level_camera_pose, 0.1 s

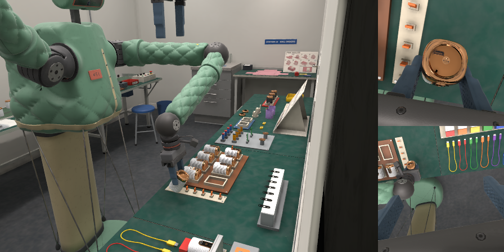R -44 9 719, 0 100 0, -33 0 -94, 110. L -55 526 922, 15 99 -6, -41 0 -91, 48. Camera 624, -1 33 94, 100 3 0
R489502430500600500467500406110 L486632480515599494459500409048

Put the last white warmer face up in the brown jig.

L493630485499600501459500409035
